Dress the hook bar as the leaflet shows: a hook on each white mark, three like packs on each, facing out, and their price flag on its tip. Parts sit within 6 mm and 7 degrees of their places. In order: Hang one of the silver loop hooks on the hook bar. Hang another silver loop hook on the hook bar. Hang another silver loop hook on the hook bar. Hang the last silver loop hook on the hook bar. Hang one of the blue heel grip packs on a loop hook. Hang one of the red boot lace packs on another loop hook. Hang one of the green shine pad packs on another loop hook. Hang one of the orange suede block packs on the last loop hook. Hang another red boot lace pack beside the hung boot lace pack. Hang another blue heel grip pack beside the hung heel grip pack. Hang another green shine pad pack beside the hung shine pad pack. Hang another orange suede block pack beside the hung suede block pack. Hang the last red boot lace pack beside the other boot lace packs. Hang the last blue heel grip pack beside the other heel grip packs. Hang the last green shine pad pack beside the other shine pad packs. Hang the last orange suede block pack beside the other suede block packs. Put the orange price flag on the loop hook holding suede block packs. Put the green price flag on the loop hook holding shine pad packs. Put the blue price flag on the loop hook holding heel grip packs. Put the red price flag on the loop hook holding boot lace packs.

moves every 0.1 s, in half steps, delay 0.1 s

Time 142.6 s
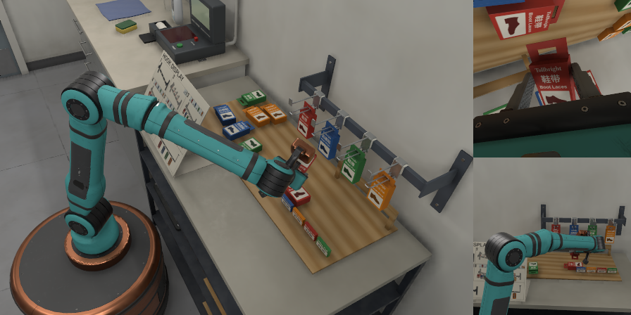C543 R555726478541555573427472562059

R472470549575554575500
R474466547578552575500
R478464546578548576500
R482462543580546574500
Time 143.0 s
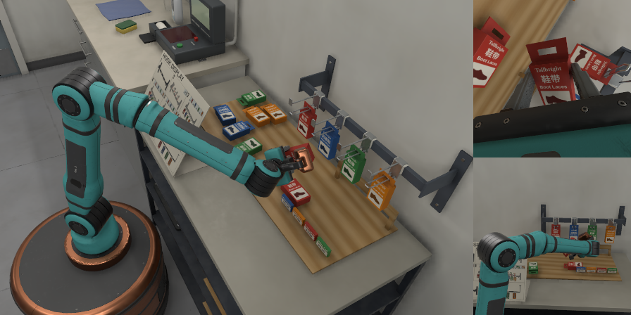C543 R550721486546539580473420554059

R484462539579542575500
R484462536580540575500
R484466532583536577500
R485466529583534575500
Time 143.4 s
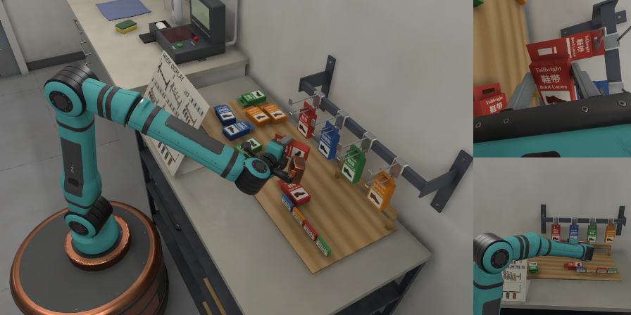C543 R548715493553522582525404510059

R485468529583532578500
R485470529583530577500
R486470531584526577500
R487472532582522574500
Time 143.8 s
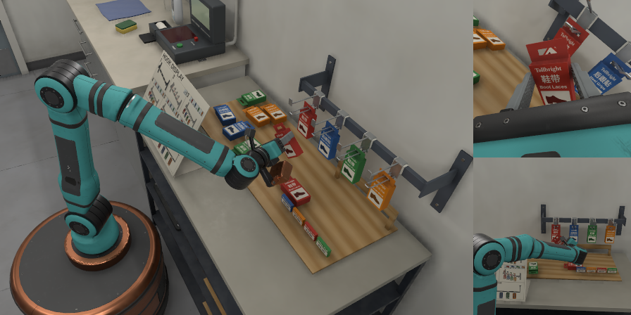C543 R545710498562508578562434457059

R488476534575518566500
R490478532564514556500
R493484525549510540500
R495486518533506527500
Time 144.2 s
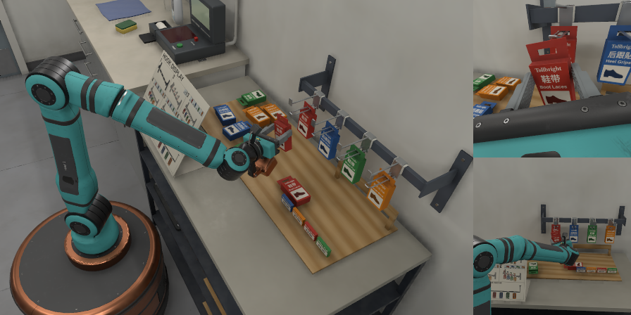C543 R544706504569500572572486432059

hold
R496494504506500506500
R497496500501500501500
hold
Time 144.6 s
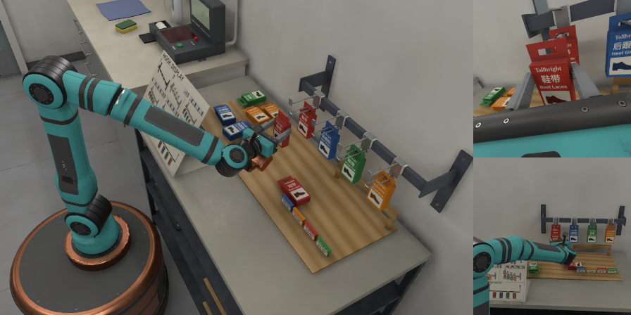C543 R544705506570499571571500430059

R497498500
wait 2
R508490506
R518484513500502503500
R528484517
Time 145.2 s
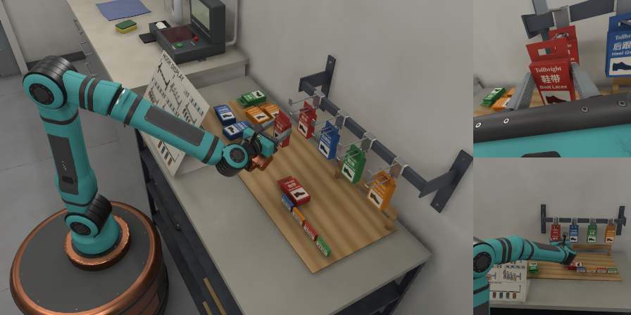C543 R545705506570499571571500430059

R530488518
R531496517
R534502520
R541502524
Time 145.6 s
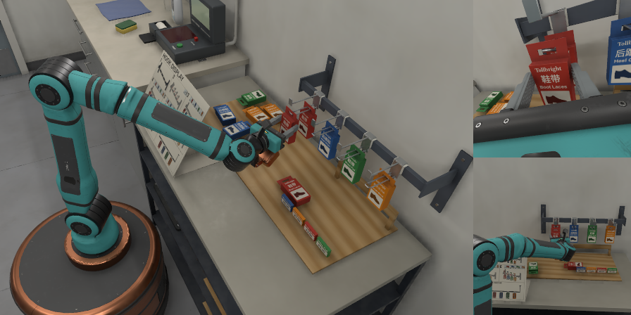C543 R551703509571500570570501429059

R547502527
R538500524
R526498517
R511498508
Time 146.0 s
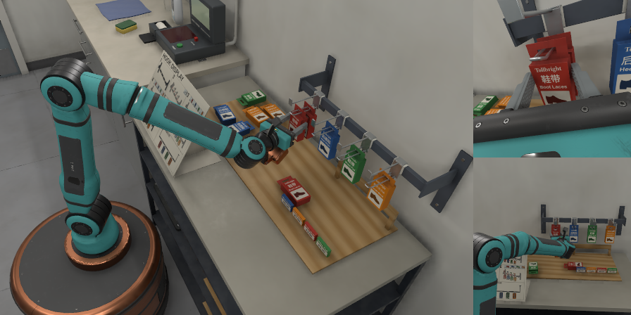C543 R558704513571500571571501429059

hold
hold
hold
R497498500500500500510
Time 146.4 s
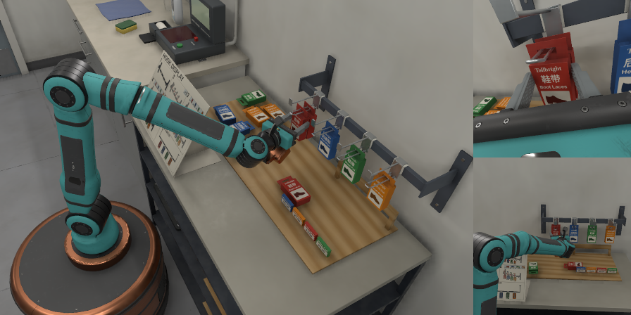C543 R560704514571500570570501429059

hold
hold
hold
R496496499
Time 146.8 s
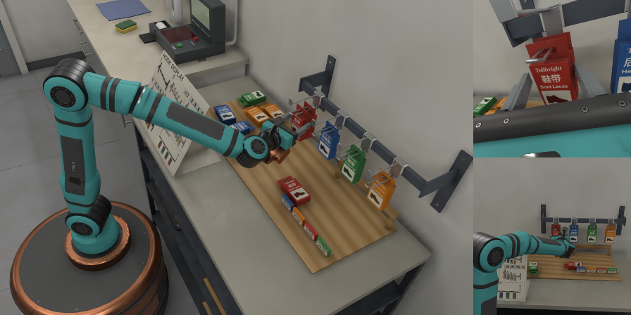C543 R560705514571500570570501429069

R489496494
R476496487
R456496479
R436498473496498501500
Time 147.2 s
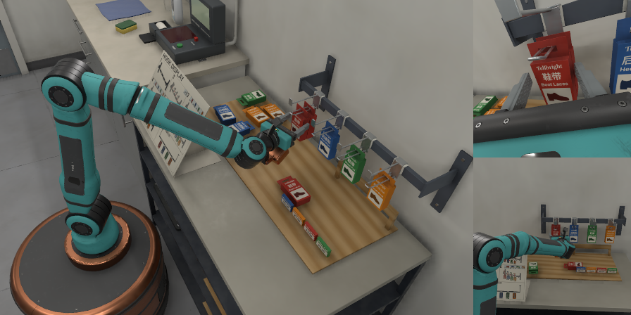C543 R558705513571500570570501429069

R411510493479486507500
R395522526459472513500
R389538572442458518500
R395548608431448521500
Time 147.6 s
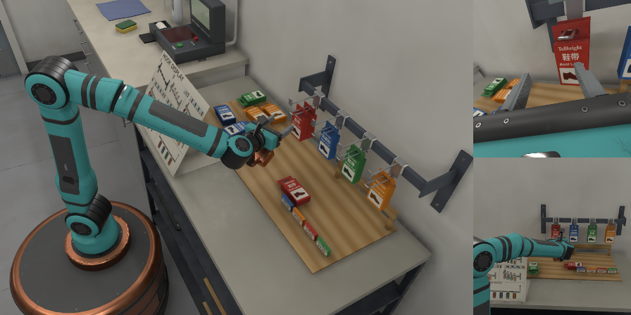C543 R542707513564513576577495437069

R404556629427444523500
R411558637427444523500
R414558635428446521500
R417558633428448519500
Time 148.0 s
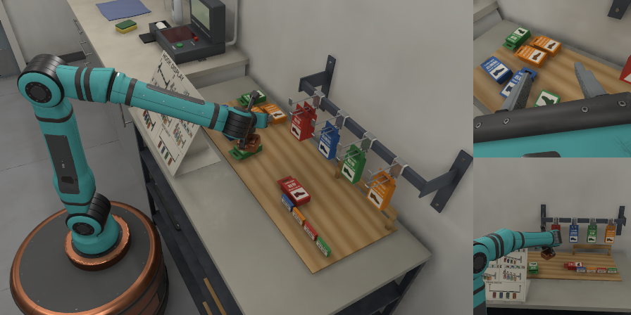C543 R526717535534553578594486469069

R418558629430452516500
R420558627429454513500
R420556626431458509500
R420556623430460507500
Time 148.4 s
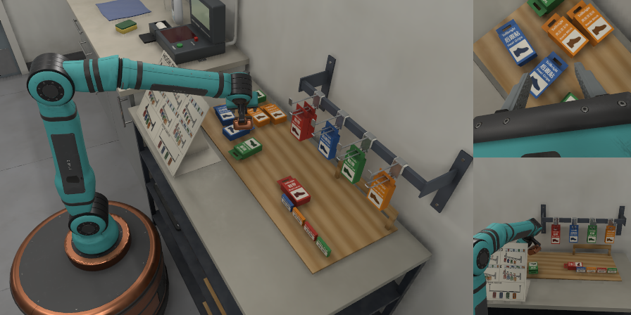C543 R512728557508584554599488503069

R422554619432464502500
R425552615434466499500
R433546603442472495500
R443538587452476494500
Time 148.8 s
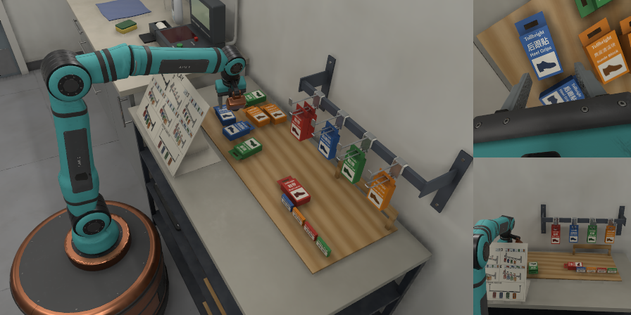C543 R499738578500599516596496527069

R458526561466484494500
R472516539476488496500
R486506520
hold
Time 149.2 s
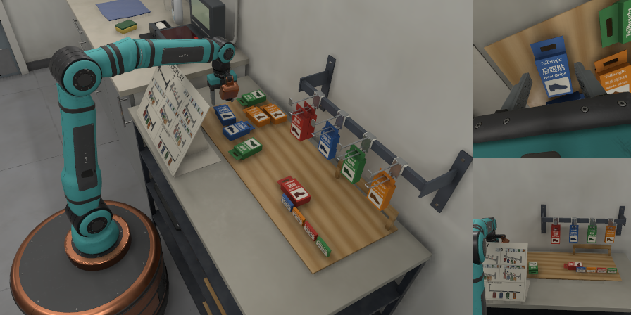C543 R492743589503600494593499537069

R497498501
hold
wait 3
R501498498
hold
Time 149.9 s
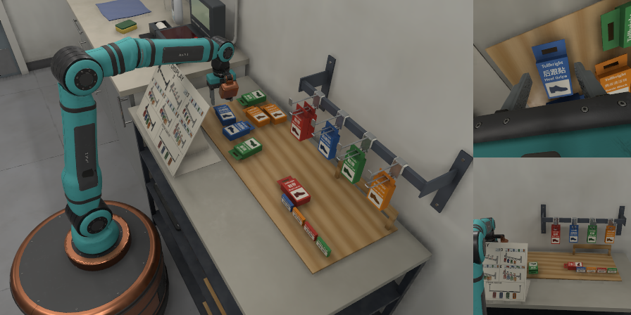C543 R492743589503600494593500538069

hold
hold
R500520496
R501540492
R501552492
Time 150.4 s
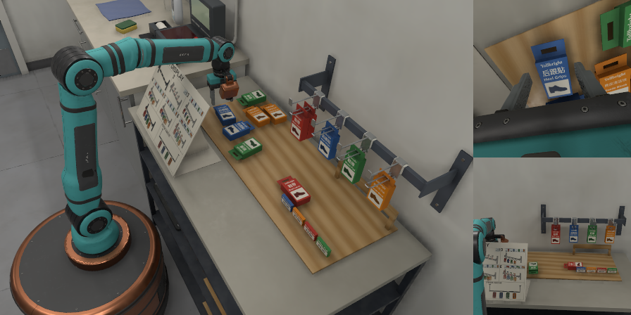C543 R492743589503600494593500538069

R500546494
R499530497
R499516497
hold
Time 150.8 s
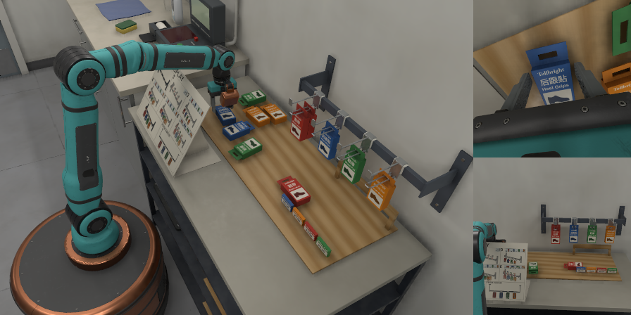C543 R493752588503600494593500538069

hold
hold
R498498499500500500491
hold
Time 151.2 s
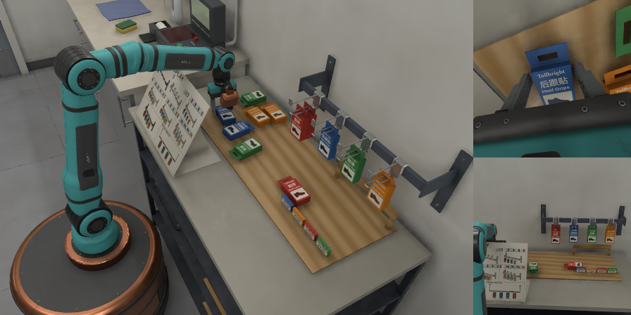C543 R493753588503600494593500538068

R498498499500500500491
hold
hold
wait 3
R498486499500500500492
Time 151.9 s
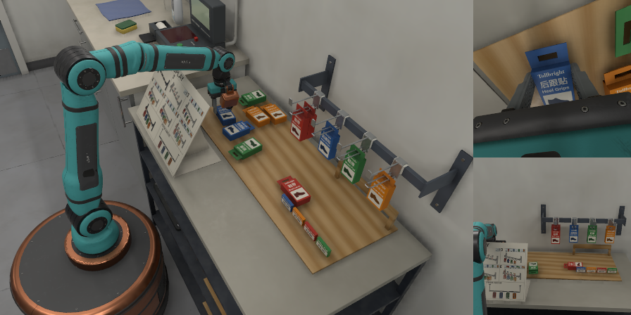C543 R493753588503600494593500538056

R498472499
R498450499
R502436501505502498500
R519424506534508490500
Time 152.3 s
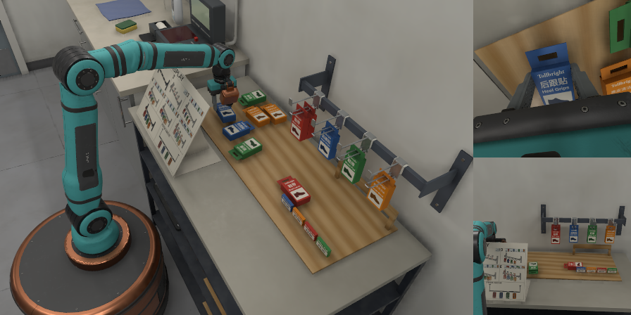C543 R493748588503600494593500538056

R545416507568516482500
R579410490587528474500
R605410467589538470500
R618418436577544472500
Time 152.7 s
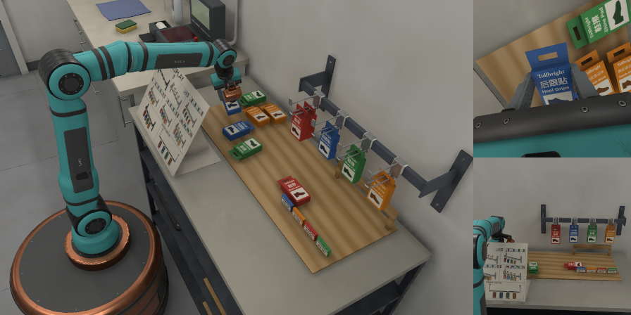C543 R501734588514595530595479523056

R616430409562544478500
R602442386548540487500
R587454370538534494500
R571464360532530498500
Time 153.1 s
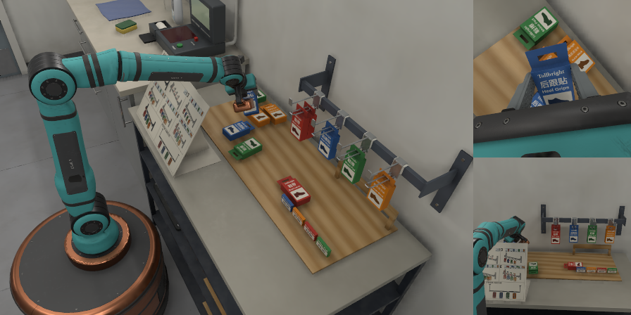C543 R521722573534576555593466490056

R559470354528528500500
R547476349527526503500
R538480345526526504500
R532484343528528502500
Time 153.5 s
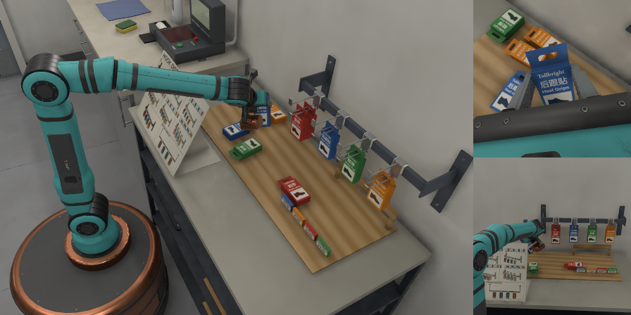C543 R531718548543566562590471469056

R528484342529532498500
R527484342533536496500
R530484342537538493500
R535480342542542489500
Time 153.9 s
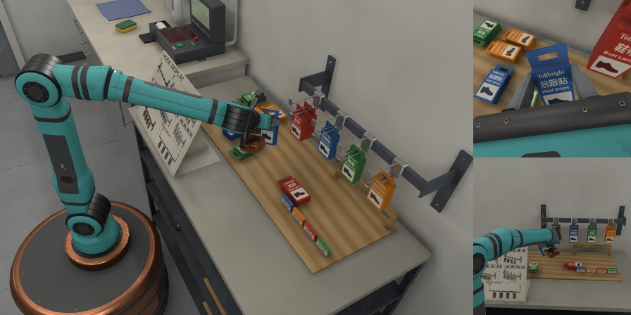C543 R537715521555554564582478448056

R541476341546544485500
R550470345547548483500
R560464353547548478500
R570460382543542477500
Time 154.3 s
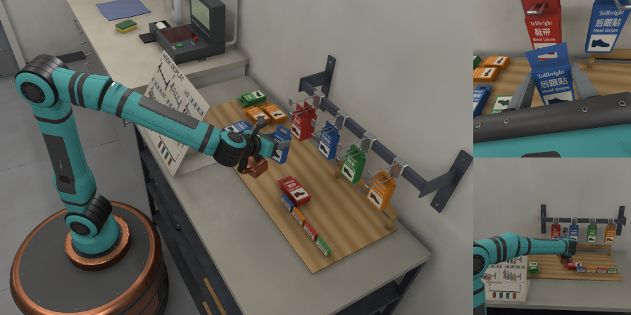C543 R545711493575531559564490424056

R570458413536532477500
R560464451525520481500
R542472477516510486500
R523482492
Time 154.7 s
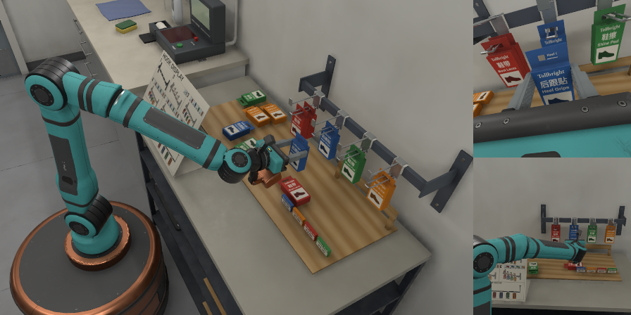C543 R556705479587510549549499413056

R508490498502502497500
R500496500
hold
hold
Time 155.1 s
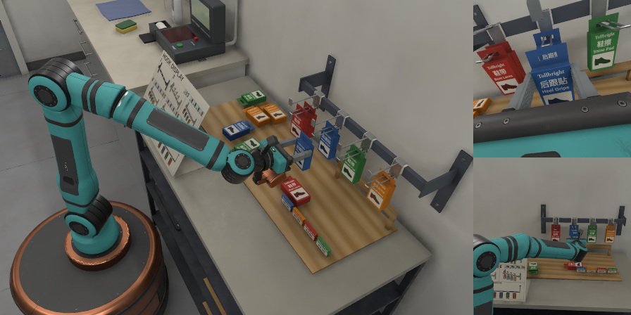C543 R559703479588507548548500412056

hold
hold
R497496501
R496496503
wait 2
R496496500
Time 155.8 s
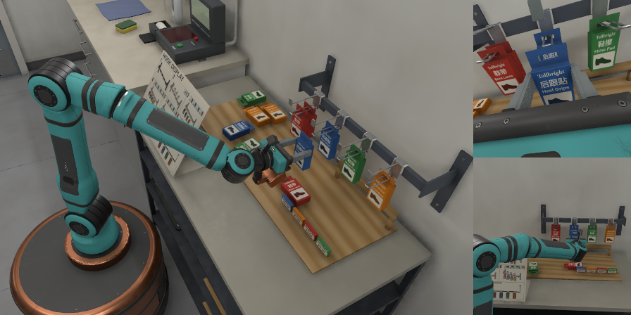C543 R558703479588507548548500412056

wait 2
R506490506
R517484511
R525484516
R529490518
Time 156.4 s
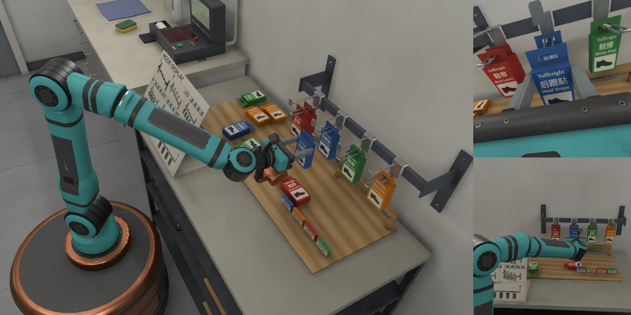C543 R560702480588507548548500412056

R531496519
R534500521
R542502523
R547500526
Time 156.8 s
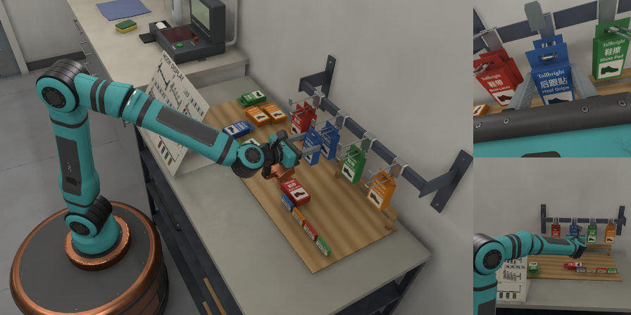C543 R566702484587507548548500412056

R539500524
R525498516501500498500
R511498508
hold
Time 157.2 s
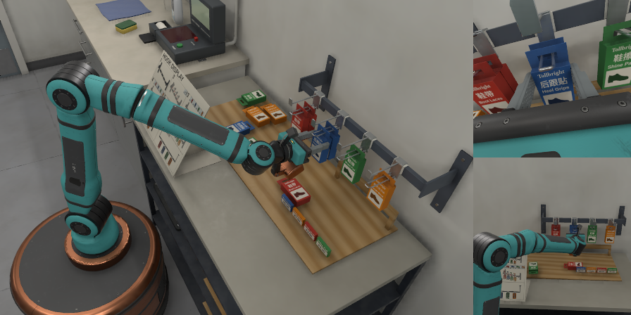C543 R573702487588507548548500412056

hold
hold
R497498501500500500513
hold
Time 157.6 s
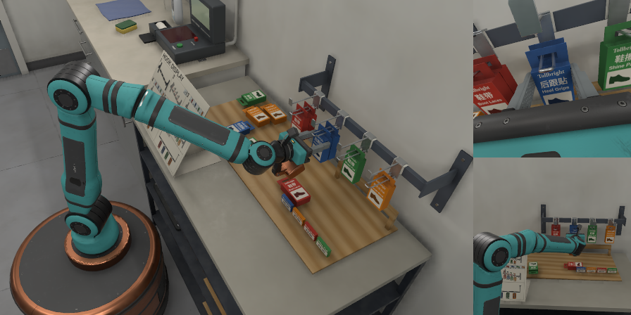C543 R574702487588507548548500412057

hold
hold
R494496499
R487496495
R475496487
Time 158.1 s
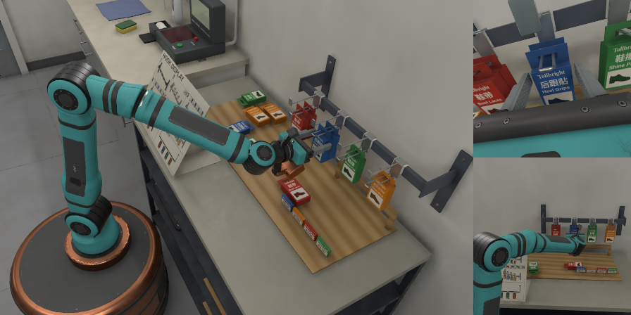C543 R574703488588507548548500412069

R458496477
R439500474496498503500
R420518500475486512500
R408538534452474521500
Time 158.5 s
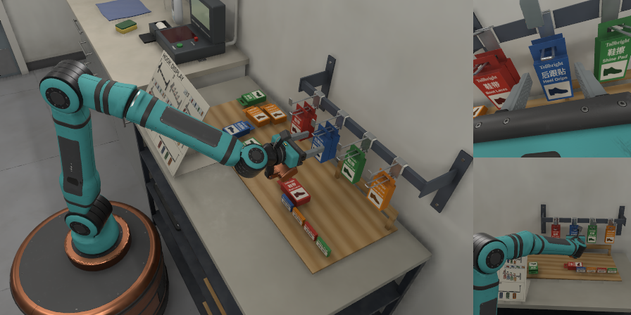C543 R566703484587508548549499413069

R401550577432462523500
R398552603422456519500
R399548624423448510500
R404542634427440505500
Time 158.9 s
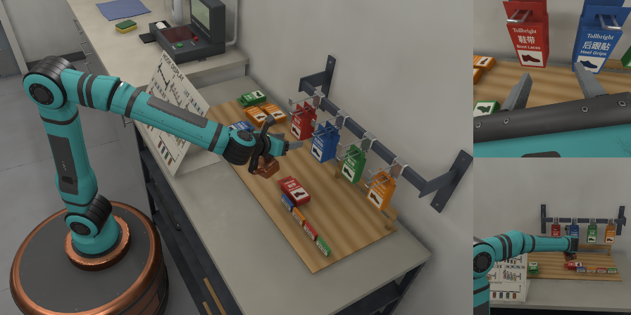C543 R550711497573539557567474431069

R413536641436432499500
R420532645444424498500
R426530649452418496500
R430530651457414494500
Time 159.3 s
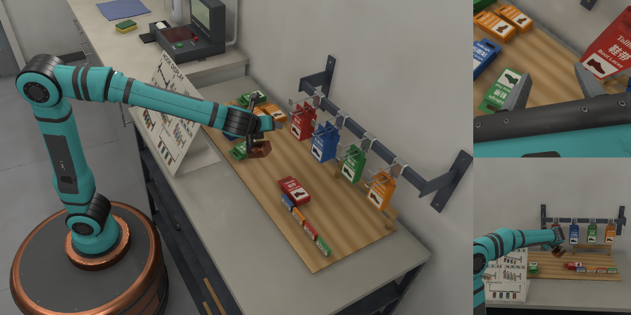C543 R535718521549561562586456476069

R434530654462412491500
R439530654463410485500
R448532653465412475500
R458536652464412466500
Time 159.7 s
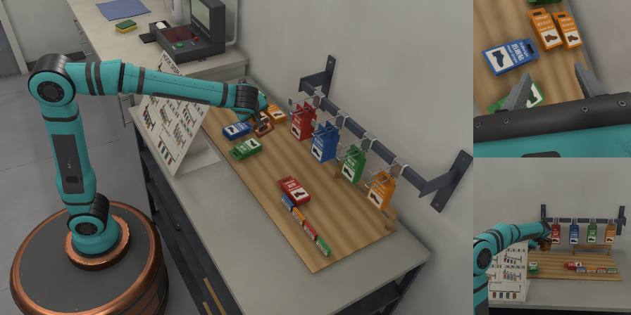C543 R524724547520575563581451533069

R467538651464412460500
R474540653461412456500
R480540649458408457500
R484540647453406459500
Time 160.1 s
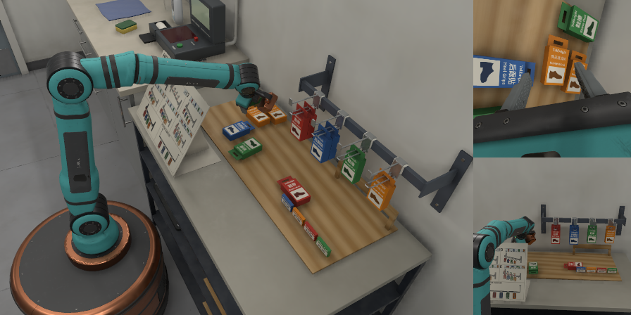C543 R519731573508585551539450577069

R489540637448406464500
R491538628445408467500
R495534610448420470500
R497528590455434475500
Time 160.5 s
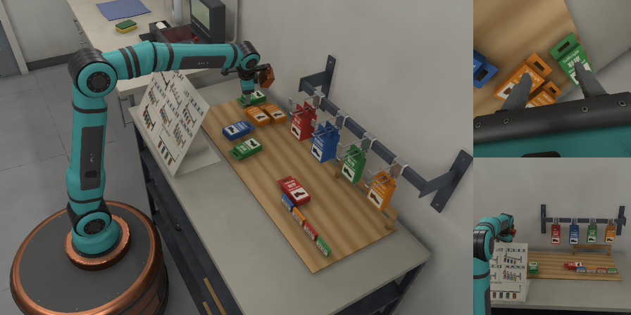C543 R517739597506597525479476595069

R498518564466454482500
R499512540477470489500
R499504520488484492500
hold
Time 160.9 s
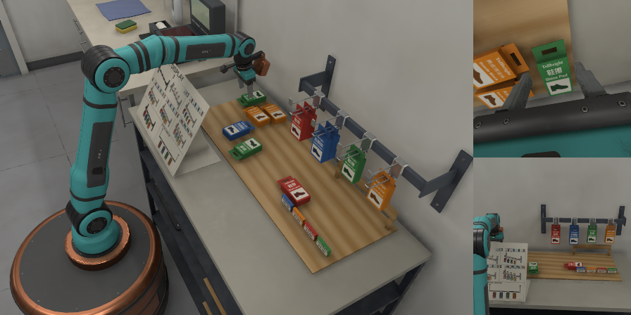C543 R517742608512599507452499588069

hold
R498498499502500501500
R500498500
hold
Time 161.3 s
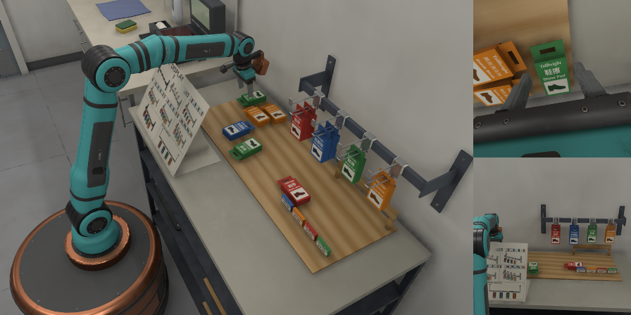C543 R517743609512599507450500587069

R500500500
R503518499
R509540501
R511552502
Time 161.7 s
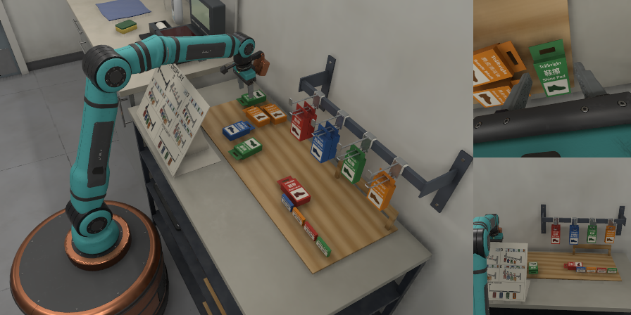C543 R518744609512599507450500587069

R509548501
R503532499
R500516500
hold
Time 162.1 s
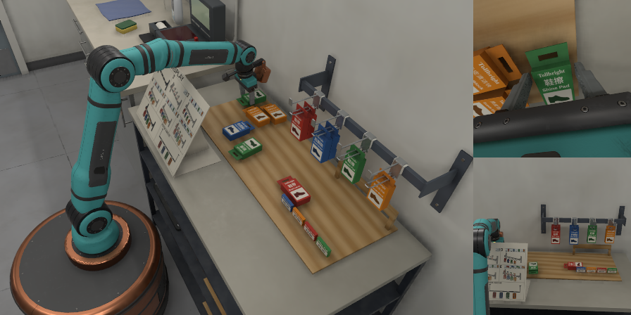C543 R520752609512599507450500587069

hold
hold
R498498499500500500491
hold
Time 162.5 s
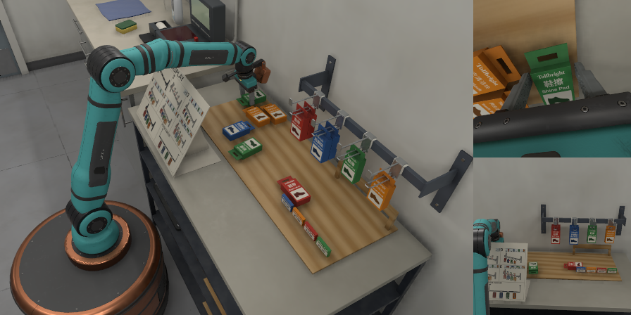C543 R520753609512599507450500587067

R498498499500500500492
hold
hold
hold
R498496499500500500494
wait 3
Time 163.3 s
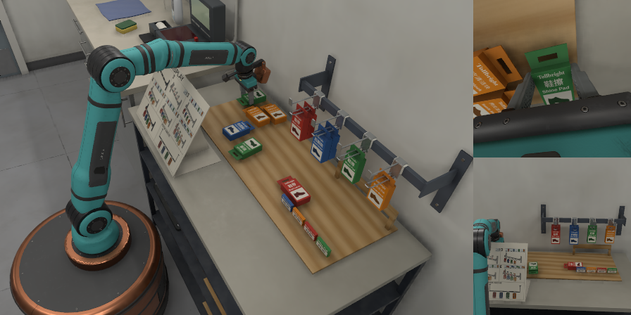C543 R520753609512599507450500587056

hold
R501498498
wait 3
R498486499500500500492
R498472499
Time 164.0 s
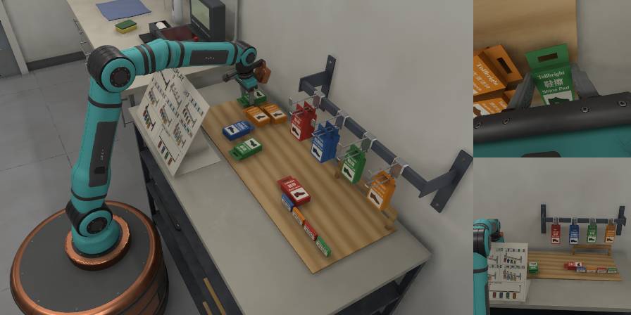C543 R520753609512599507450500587056

R498450499
R499436495503506502500
R499430469521528507500
R500432438540554515500
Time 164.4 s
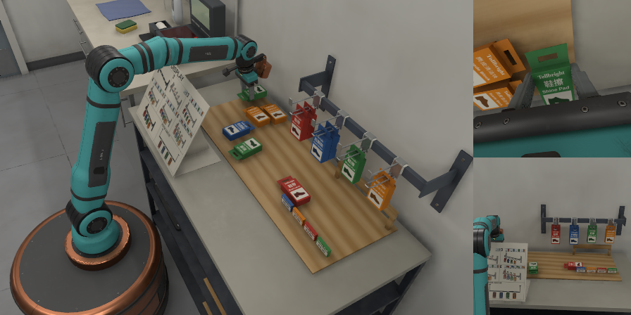C543 R520745609511599508452498588056

R502438400555576524500
R506444376557588531500
R509452362557592534500
R510452356554590536500
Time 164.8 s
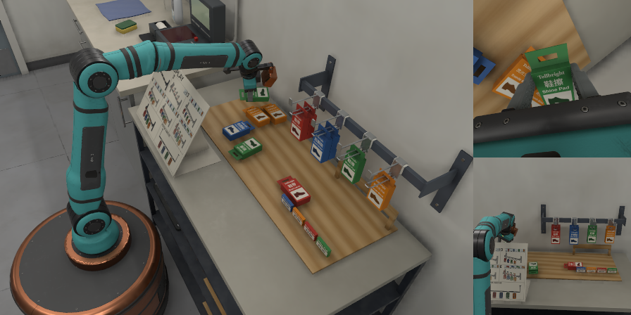C543 R521735591507594535497466594056

R510452353552588533500
R511450352550586532500
R518456351549584529500
R524460350546580527500
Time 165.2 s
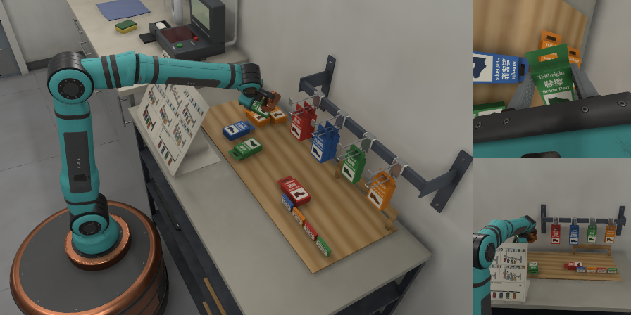C543 R523727566514580558551444565056

R535470349543574525500
R543478348540568524500
R550486348538562523500
R554490347535558521500
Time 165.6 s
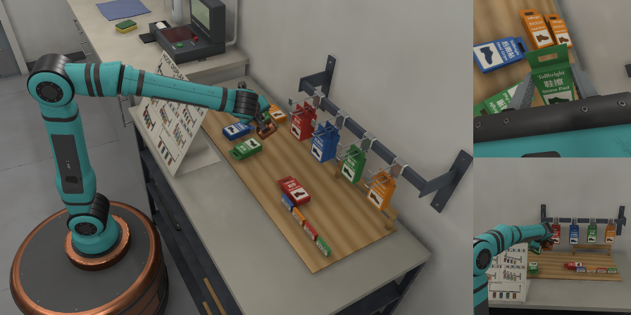C543 R529722539531566568580443519056

R555492347535556520500
R553492346535554517500
R552492347537552515500
R551490347537550513500
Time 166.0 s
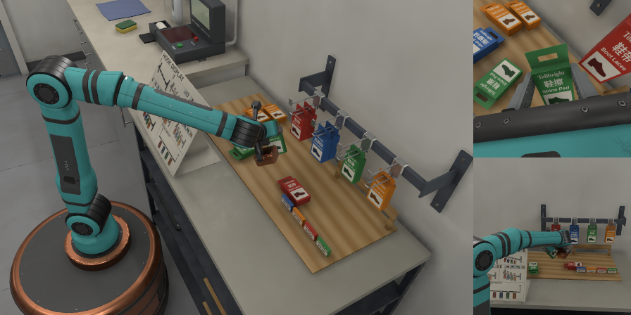C543 R539720512547555569586454478056

R551486346541550510500
R551480344544550507500
R555472345548550504500
R562462348549550501500
